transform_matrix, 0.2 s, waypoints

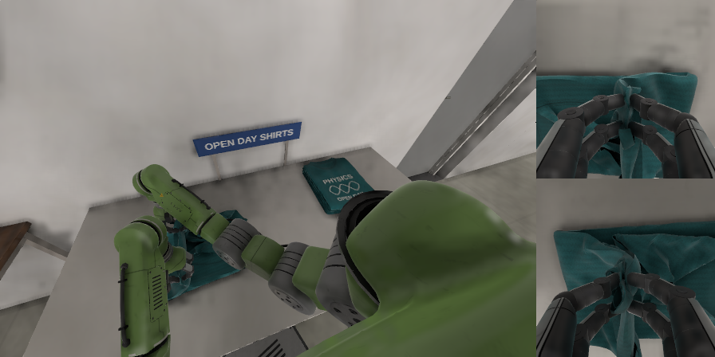R 585 40 921, 1 5 -100, -25 -97 -5, 2, tips 18 -10 144, 18 9 143, -18 7 143, -18 -8 143. L 410 82 920, 0 0 -100, 25 97 0, 1, tips 18 10 144, 18 -7 143, -18 -8 144, -18 9 143. Base. Head -34 46. Camera 101 -45 1548, 57 -39 -72, -57 -82 0
right matrix: 0.967 -0.254 0.008 0.585 -0.254 -0.966 0.048 0.040 -0.004 -0.049 -0.999 0.921; gripper: 0.002; thumb: 0.018 -0.010 0.144; index: 0.018 0.009 0.143; middle: -0.018 0.007 0.143; ring: -0.018 -0.008 0.143
left matrix: -0.967 0.255 0.004 0.410 0.255 0.967 -0.001 0.082 -0.004 0.001 -1.000 0.920; gripper: 0.001; thumb: 0.018 0.010 0.144; index: 0.018 -0.007 0.143; middle: -0.018 -0.008 0.144; ring: -0.018 0.009 0.143
base: 0.000 0.000 0.000
head: -0.601 0.799

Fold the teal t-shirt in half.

right matrix: 0.967 -0.253 0.009 0.585 -0.253 -0.966 0.047 0.040 -0.003 -0.047 -0.999 0.943; gripper: 0.000; thumb: 0.018 0.018 0.127; index: 0.018 -0.029 0.116; middle: -0.018 -0.029 0.116; ring: -0.018 0.030 0.116
left matrix: -0.967 0.254 0.004 0.411 0.254 0.967 -0.002 0.081 -0.004 -0.001 -1.000 0.942; gripper: 0.000; thumb: 0.018 -0.018 0.127; index: 0.018 0.030 0.116; middle: -0.018 0.030 0.115; ring: -0.018 -0.030 0.115
